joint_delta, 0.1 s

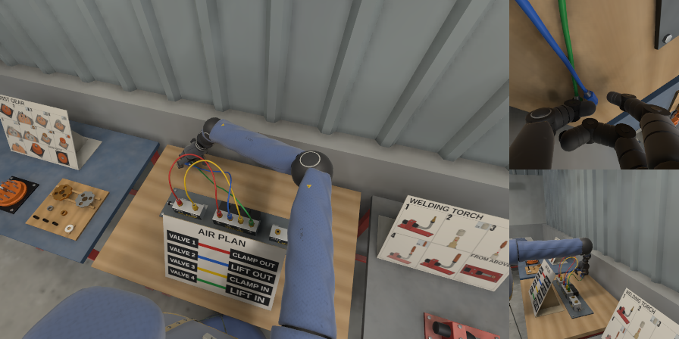R joints 88 -5 -106 70 -42 15 28, 771 432 30, -7 56 -83, -79 47 39, 0, tips 0 -9 164, 15 31 178, -15 -25 119. Torso joints 717. Base. Camera 195 -134 1063, 52 19 -84, 33 -94 -1

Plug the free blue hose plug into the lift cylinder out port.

R491499500496503505500505t500482508i500500501m500500500 T499 B500500500
